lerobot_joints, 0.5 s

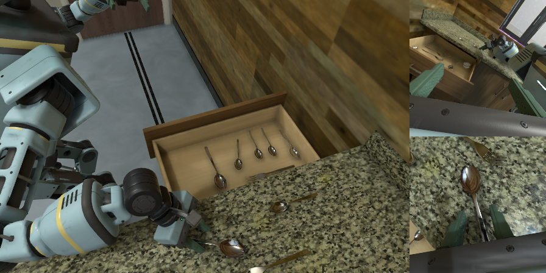R joints -45 42 86 124 -117 74 38, 208 -696 229, 35 -45 -82, -79 -61 0, 40. L joints 75 28 -27 110 -63 69 -22, 447 38 389, -19 -98 -10, -94 15 31, 110. Torso joints 379. Camera 75 -878 912, 37 48 -79, 80 -60 1
{"right_j1.pos": -45.3, "right_j2.pos": 42.0, "right_j3.pos": 86.0, "right_j4.pos": 123.7, "right_j5.pos": -117.4, "right_j6.pos": 74.2, "right_j7.pos": 38.5, "right_grip.pos": 36, "left_j1.pos": 75.1, "left_j2.pos": 27.8, "left_j3.pos": -26.6, "left_j4.pos": 109.9, "left_j5.pos": -63.5, "left_j6.pos": 69.1, "left_j7.pos": -21.9, "left_grip.pos": 100, "t1.pos": 379.0}

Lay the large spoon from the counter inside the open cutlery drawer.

{"right_j1.pos": -44.7, "right_j2.pos": 41.4, "right_j3.pos": 84.2, "right_j4.pos": 123.5, "right_j5.pos": -118.3, "right_j6.pos": 72.2, "right_j7.pos": 37.3, "right_grip.pos": 36, "left_j1.pos": 75.0, "left_j2.pos": 27.8, "left_j3.pos": -26.6, "left_j4.pos": 110.0, "left_j5.pos": -63.5, "left_j6.pos": 69.1, "left_j7.pos": -21.9, "left_grip.pos": 100, "t1.pos": 379.0}
